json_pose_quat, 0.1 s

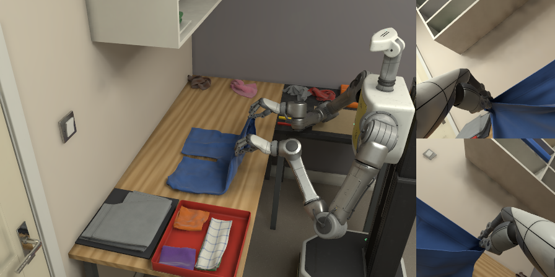R 603 -178 187, 74 0 -67, 67 0 74, 0, tips 18 46 134, 26 53 135, 4 49 133, -11 49 130. L 607 153 187, 74 -1 -67, -67 0 -74, 0, tips 18 -46 135, 27 -56 136, 8 -54 135, -11 -51 132. Base. Camera 378 1663 1195, 20 -83 -53, -97 -24 0
{"right": {"position": [0.603, -0.178, 0.187], "rotation": [0.289, 0.645, 0.646, 0.288], "gripper": 0.000, "thumb": [0.018, 0.046, 0.134], "index": [0.026, 0.053, 0.135], "middle": [0.004, 0.049, 0.133], "ring": [-0.011, 0.049, 0.130]}, "left": {"position": [0.607, 0.153, 0.187], "rotation": [0.285, -0.644, 0.648, -0.289], "gripper": 0.000, "thumb": [0.018, -0.046, 0.135], "index": [0.027, -0.056, 0.136], "middle": [0.008, -0.054, 0.135], "ring": [-0.011, -0.051, 0.132]}, "base": [0.000, 0.000, 0.000]}

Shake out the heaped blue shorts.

{"right": {"position": [0.604, -0.178, 0.187], "thumb": [0.024, 0.086, 0.109], "index": [0.018, 0.027, 0.121], "middle": [0.005, 0.041, 0.128], "ring": [-0.011, 0.051, 0.131]}, "left": {"position": [0.608, 0.153, 0.186], "thumb": [0.024, -0.092, 0.108], "index": [0.018, -0.029, 0.122], "middle": [0.006, -0.041, 0.128], "ring": [-0.011, -0.051, 0.131]}}
